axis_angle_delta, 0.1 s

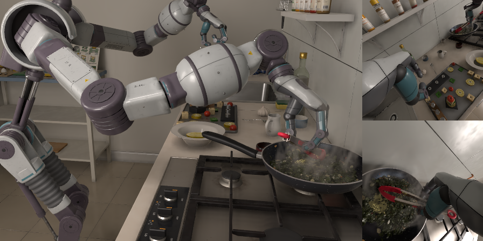R 782 -709 151, -10 -14 -99, 58 -82 5, 23, tips 22 34 153, 29 78 154, 6 76 152. L 740 103 294, -9 -14 -99, -82 57 -1, 7, tips 24 -38 133, 26 -78 135, 9 -54 93. Base. Camera 355 -1470 480, 14 94 -32, 99 -15 0

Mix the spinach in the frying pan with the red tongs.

right position: 2.4 -0.5 1.4; rotation: -0.38 0.37 0.85 9.4; gripper: 0.8; thumb: 0.3 3.4 -1.2; index: 0.0 -1.9 -0.7; middle: 0.1 -1.3 -0.6
left position: 0.0 0.0 0.0; gripper: 0.7; thumb: 0.0 0.0 0.0; index: 0.0 0.0 0.0; middle: 0.0 0.0 0.0
base: 0.0 0.0 0.0
